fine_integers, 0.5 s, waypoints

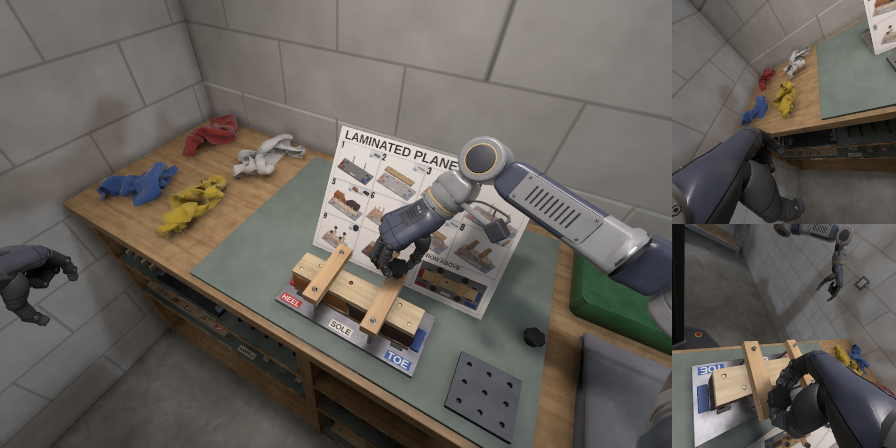R 471 -116 156, 0 0 -100, -21 98 0, 28, tips 16 24 124, 24 67 125, 6 68 125, -10 43 56, -22 42 51. L 393 459 182, 0 0 -100, -100 0 0, 44, tips 15 -6 124, 15 -87 125, 6 -44 74, -10 -40 66, -21 -39 59. Base. Head 0 46. Camera 114 1 641, 69 0 -72, 0 -100 0
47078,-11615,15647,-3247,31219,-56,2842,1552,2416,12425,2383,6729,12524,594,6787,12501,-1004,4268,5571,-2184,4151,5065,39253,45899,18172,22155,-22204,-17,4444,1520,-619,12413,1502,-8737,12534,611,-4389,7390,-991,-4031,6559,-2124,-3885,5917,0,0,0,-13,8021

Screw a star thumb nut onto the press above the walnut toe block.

47078,-11615,14647,-1673,31352,56,1405,1719,4566,11787,2266,5737,12252,546,5739,12111,-1052,4219,5583,-2086,4017,5187,39281,45882,18181,22154,-22202,-15,4449,1519,-616,12409,1493,-8742,12580,613,-4391,7400,-997,-4036,6540,-2092,-3887,5917,1,-22,4,-16,8022
